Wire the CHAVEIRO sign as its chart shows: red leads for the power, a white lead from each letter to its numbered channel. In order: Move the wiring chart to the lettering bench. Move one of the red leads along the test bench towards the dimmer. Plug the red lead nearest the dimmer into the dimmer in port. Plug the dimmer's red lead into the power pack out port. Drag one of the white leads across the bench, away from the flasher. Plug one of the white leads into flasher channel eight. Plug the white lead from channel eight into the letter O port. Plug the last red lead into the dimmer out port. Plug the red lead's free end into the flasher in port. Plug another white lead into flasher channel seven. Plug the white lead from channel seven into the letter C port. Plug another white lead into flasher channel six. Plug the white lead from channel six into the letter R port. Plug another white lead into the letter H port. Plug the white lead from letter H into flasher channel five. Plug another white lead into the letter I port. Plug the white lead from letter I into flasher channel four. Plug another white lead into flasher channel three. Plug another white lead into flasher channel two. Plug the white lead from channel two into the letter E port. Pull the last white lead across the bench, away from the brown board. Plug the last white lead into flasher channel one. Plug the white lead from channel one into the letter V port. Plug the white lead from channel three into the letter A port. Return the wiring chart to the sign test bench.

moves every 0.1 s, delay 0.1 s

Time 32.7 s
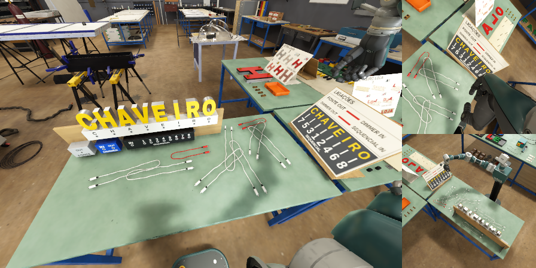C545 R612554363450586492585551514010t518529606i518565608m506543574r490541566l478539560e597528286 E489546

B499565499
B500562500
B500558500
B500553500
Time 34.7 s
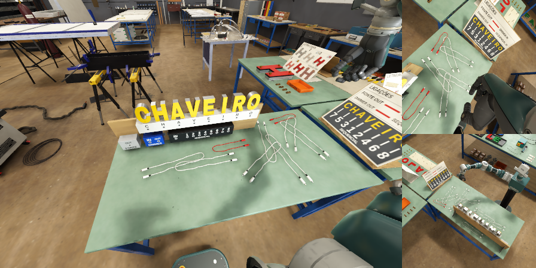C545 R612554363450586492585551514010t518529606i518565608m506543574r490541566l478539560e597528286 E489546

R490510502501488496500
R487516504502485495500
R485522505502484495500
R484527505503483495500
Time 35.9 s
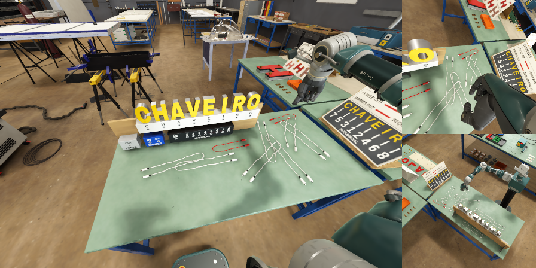C545 R595587372480595477563530571010t518529606i518565608m506543574r490541566l478539560e604541282 E489546

R481538507506483497500
R481540507506483498500
R481541508506483498500
R482542508506482498500
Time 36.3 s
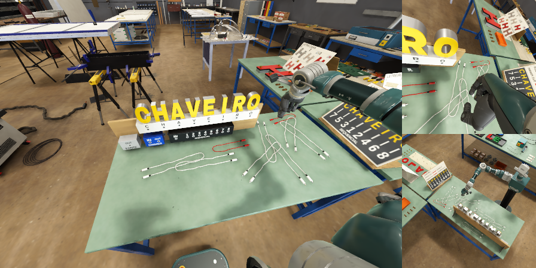C545 R588605376491598481543522588010t518529606i518565608m506543574r490541566l478539560e605546282 E489546

R482542508507482498500
R482543507507483499500
R482544507507483500500
R483545507507483500500
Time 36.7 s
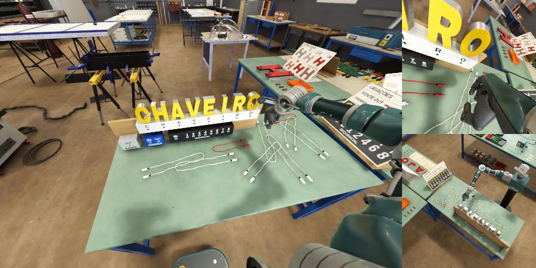C545 R580623380498599487519513597010t518529606i518565608m506543574r490541566l478539560e604551285 E489546

R484546507507483500500
R485546507507484500500
R487544506506486500500
R491539504504490501500
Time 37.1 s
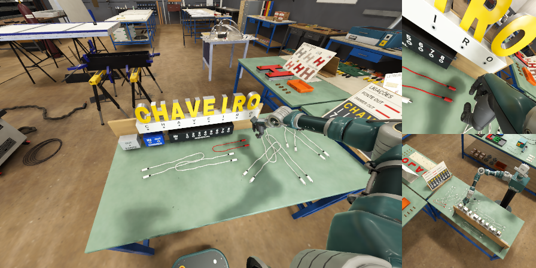C545 R574644384500600496493504600010t518529606i518565608m506543574r490541566l478539560e601557290 E489546

R495533502503494501500
R497519500
hold
hold
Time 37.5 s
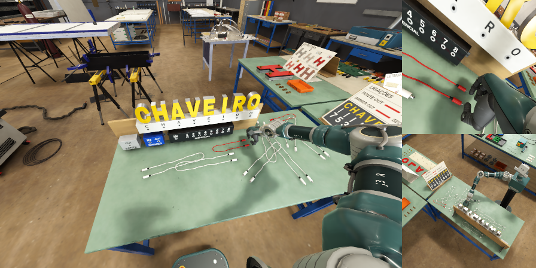C545 R571658385500600500482500598010t518529606i518565608m506543574r490541566l478539560e597563295 E489546

hold
hold
hold
R492502495500499499500
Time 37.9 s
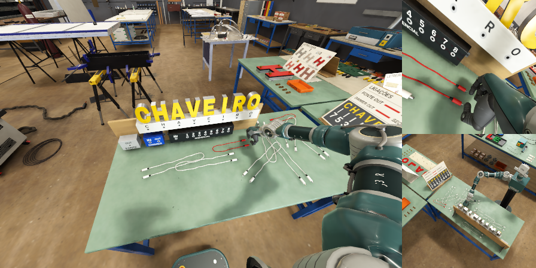C545 R571658386499600500483500598010t518529606i518565608m506543574r490541566l478539560e597564295 E489546

R485505491500498499500
R486511492500497499500
R491516494500497500500
R495516496500498500500
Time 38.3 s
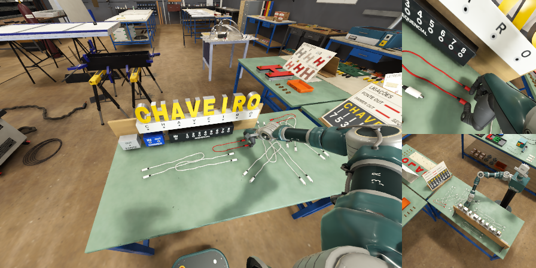C545 R567662384501600500479500598010t518529606i518565608m506543574r490541566l478539560e596564296 E489546

R497513497
R499507498
hold
hold
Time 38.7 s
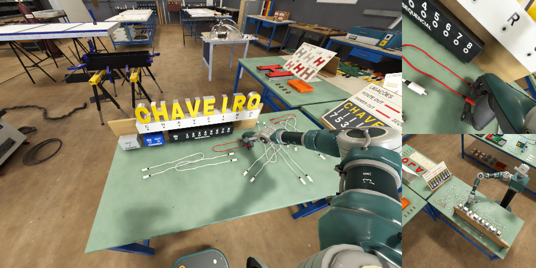C545 R566667383500600500478500598010t518529606i518565608m506543574r490541566l478539560e594567297 E489546

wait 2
R499500499
R499502500
hold
R499500499
